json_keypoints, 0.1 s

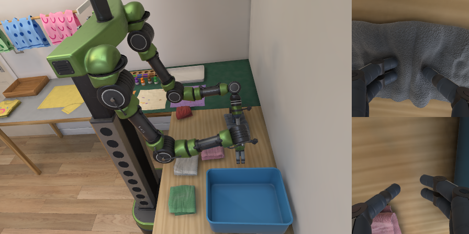R 534 -144 73, 4 -7 -100, 0 -100 7, 30, tips 0 -24 146, 12 23 147, -12 23 147. L 546 146 21, 0 1 -100, 7 -100 -1, 38, tips 0 28 145, 12 -27 146, -12 -27 146. Base. Camera 446 -897 1062, -18 73 -66, 98 9 -17
{"right": {"points": [529.7, -135.3, 192.2, 534.4, -119.3, 70.8, 534.4, -168.9, 74.4], "thumb": [0.0, -24.0, 145.6], "index": [11.5, 22.9, 146.6], "middle": [-11.5, 23.0, 146.5]}, "left": {"points": [545.6, 144.9, 141.4, 548.0, 117.1, 21.2, 543.7, 174.8, 21.7], "thumb": [0.0, 27.6, 145.0], "index": [11.5, -27.4, 146.3], "middle": [-11.5, -27.2, 146.3]}, "base": [0.0, 0.0, 0.000]}

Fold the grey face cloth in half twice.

{"right": {"points": [529.9, -135.3, 192.1, 534.5, -118.9, 70.7, 534.5, -169.3, 74.4], "thumb": [0.0, -24.3, 145.7], "index": [11.5, 22.7, 146.5], "middle": [-11.5, 22.8, 146.5]}, "left": {"points": [545.4, 145.0, 139.5, 547.1, 123.6, 19.3, 543.8, 168.3, 19.6], "thumb": [0.0, 18.6, 143.0], "index": [11.5, -20.4, 145.3], "middle": [-11.5, -20.2, 145.3]}, "base": [-0.1, -0.3, 0.000]}
